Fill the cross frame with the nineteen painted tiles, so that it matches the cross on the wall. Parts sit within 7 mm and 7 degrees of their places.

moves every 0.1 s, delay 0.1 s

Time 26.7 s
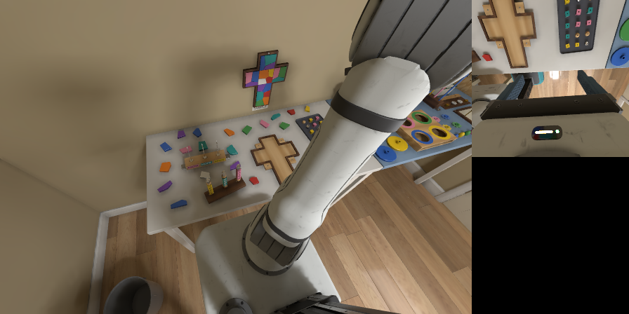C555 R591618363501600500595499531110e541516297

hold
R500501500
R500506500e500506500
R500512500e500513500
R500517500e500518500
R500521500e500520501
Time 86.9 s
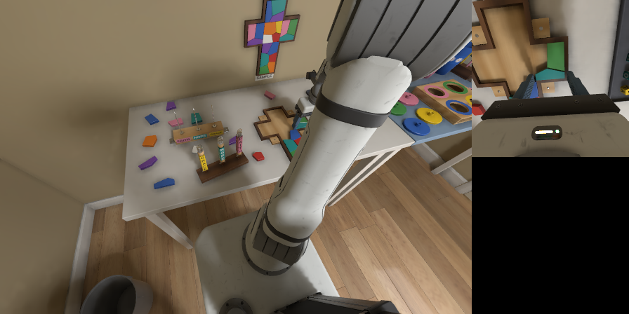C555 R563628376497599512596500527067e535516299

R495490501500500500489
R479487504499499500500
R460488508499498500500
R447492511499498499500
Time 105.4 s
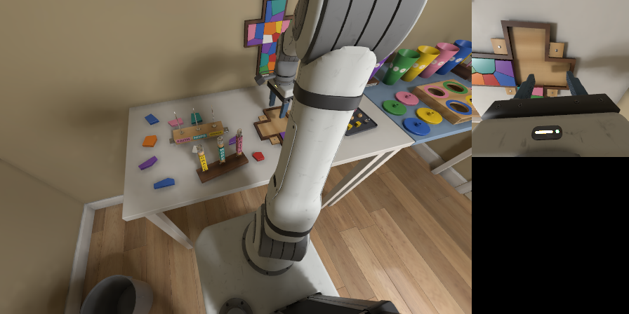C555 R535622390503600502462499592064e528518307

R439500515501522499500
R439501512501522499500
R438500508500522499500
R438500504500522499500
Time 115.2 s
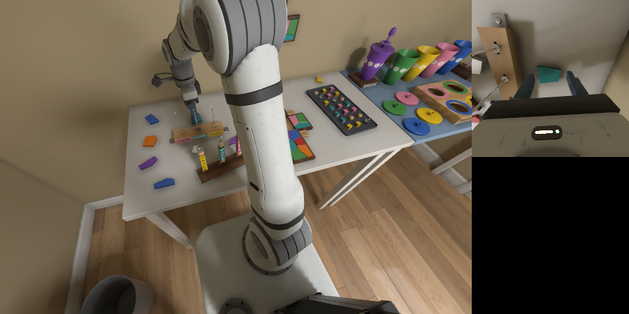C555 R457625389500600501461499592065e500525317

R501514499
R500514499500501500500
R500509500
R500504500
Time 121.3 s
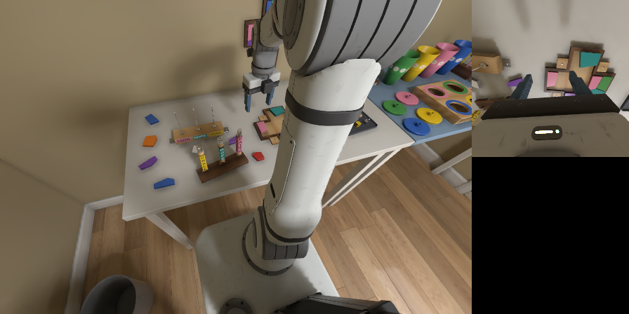C555 R516613382501600501590499544076e523515297

R451492463499503501500
R451494462500503501500
R453495460500502501500
R454495459499502501500
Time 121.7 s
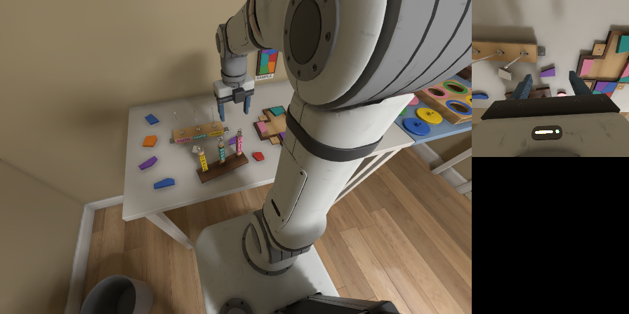C555 R495609366500600501592499540076e522513284

R454496458499503500500
R455497458499503500500
R456499456499503501500
R457500455499503501500
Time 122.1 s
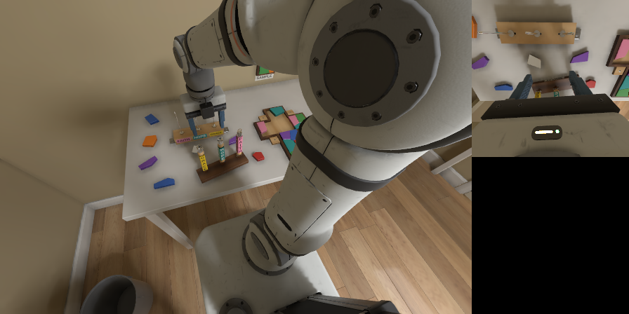C555 R475607348501600501593499536076e524512277

R457502455500503501500
R458506455500503501500
R460513456499503501500
R462520459499503501500
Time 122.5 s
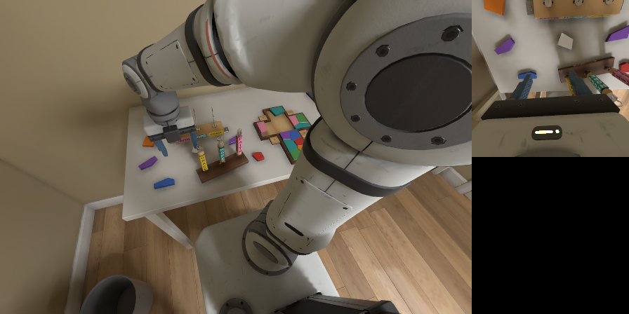C555 R457608328500600502595499532076e525512276

R470530469499502501500
R480536479499502500500
R489530489
R496518496
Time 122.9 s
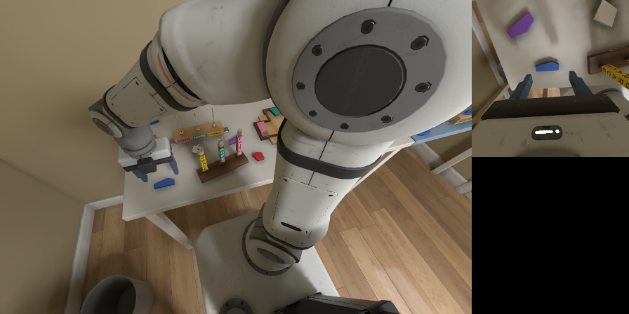C555 R444620314500600501596500528076e516513280

R500508499
hold
hold
hold
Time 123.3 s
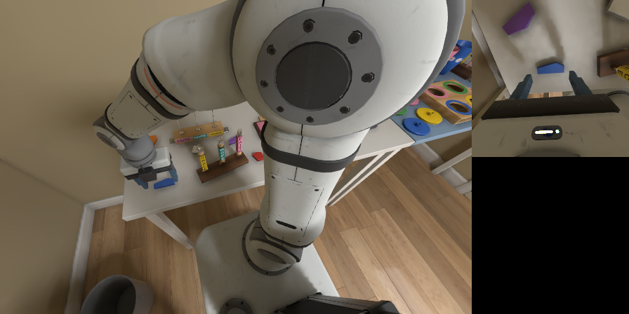C555 R443625313500600501596500528076e513513281

R500507501500501500500
R500513501500502500500
R500513500
R500509500
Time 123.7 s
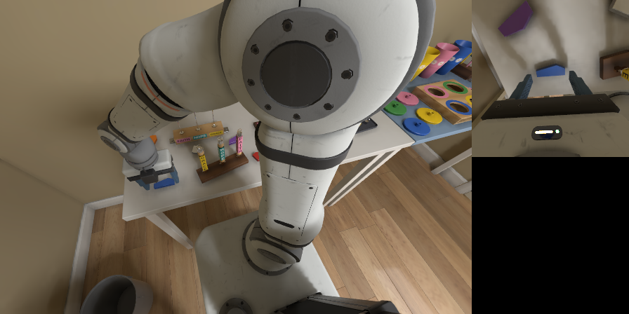C555 R443629313500600501596500527076e512513282

R500505500
hold
hold
R500499500500500501479
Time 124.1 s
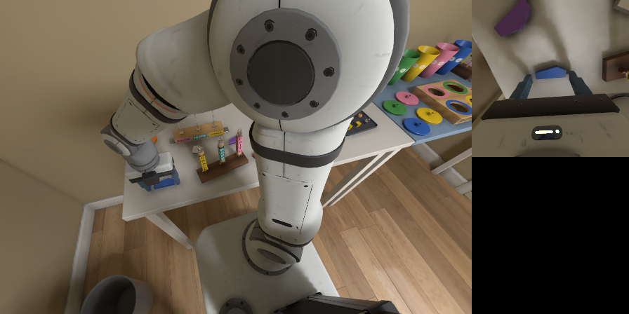C555 R443631313500600501596500527076e510514283

hold
hold
hold
R500500500
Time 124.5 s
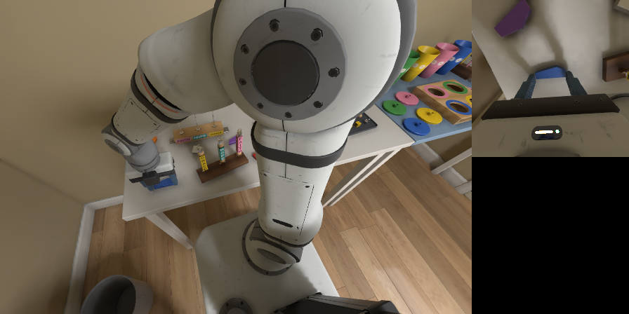C555 R443631313499600500596501526061e510514282

hold
hold
R500500500500500500492
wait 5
R500495500
R501487501
R505471505
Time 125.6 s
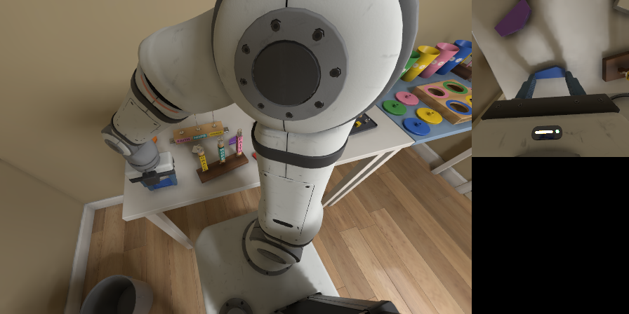C555 R443630313499600501596501527060e511514282

R511458511
R521457523
R531465535
R539477543
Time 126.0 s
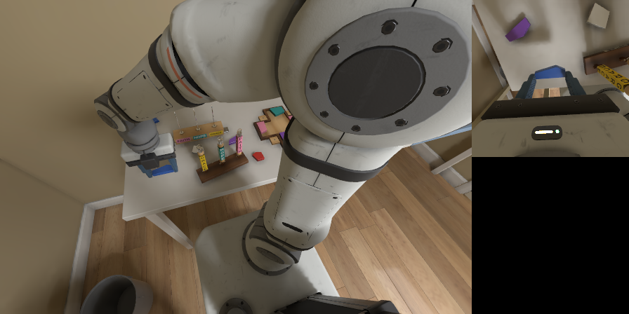C555 R448614319498600501596501526060e521513278

R543487547
R545496548501502499500
R546501547501506498500
R545503545501517498500
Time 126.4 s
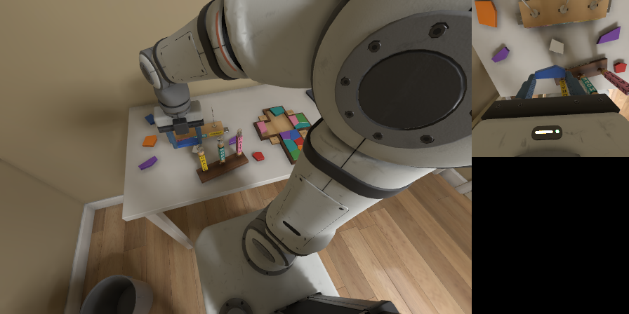C555 R466607339498600500597502525060e525512275

R545504543500528499500
R546506541500533500500
R547507539501534499500
R548508537501534499500
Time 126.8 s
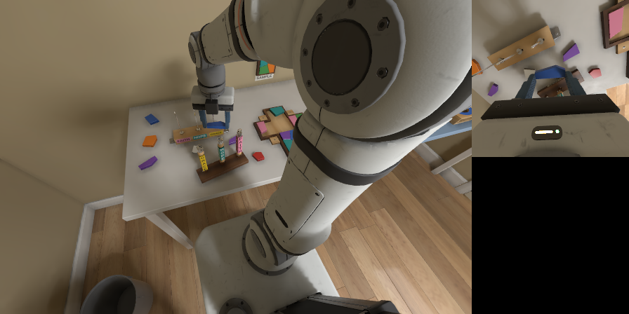C555 R486609357499600500599501490060e523513280

R548509536500534499500
R549510535500534499500
R550511535500535499500
R550513533500535499500
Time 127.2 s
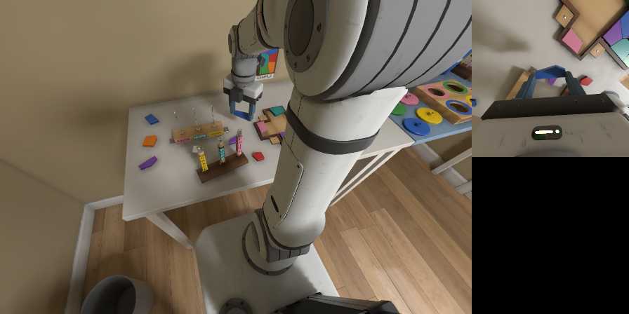C555 R507612373499600500582501443060e522513289

R549516532500534499500
R543520529501531499500
R536523524501527499500
R522520514500518499500
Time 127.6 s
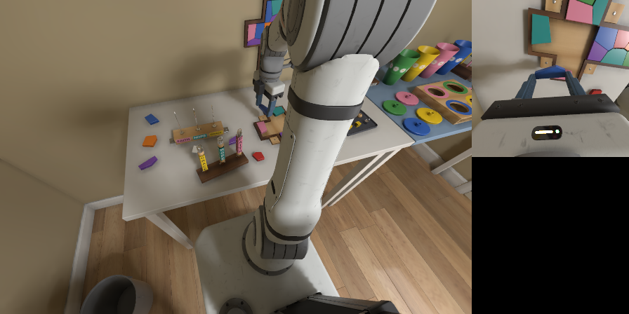C555 R527619386500600500545500410060e525516303

R510515506500509500500
R502508502501504500500
hold
hold
